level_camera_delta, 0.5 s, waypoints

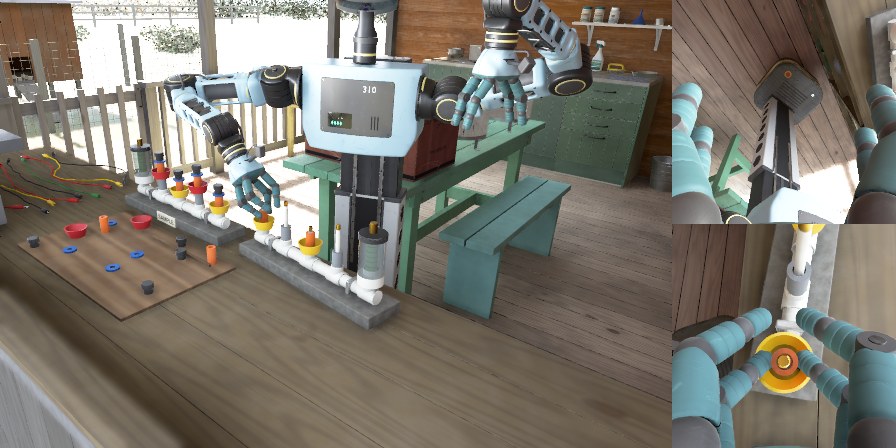R -153 459 1134, 53 76 -38, -59 1 -81, 16, tips 18 -16 131, 19 16 131, -19 16 131, -19 -16 131. L 311 211 1018, 0 100 0, -93 0 -38, 112, tips 19 66 131, 19 -66 131, -19 -66 131, -19 66 131. Base. Camera 1465, 1 40 92, 100 -3 0

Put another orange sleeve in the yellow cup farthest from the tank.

R500500500500500500571t500464500i500536500m500538498r500462499 L500500500 B500500500
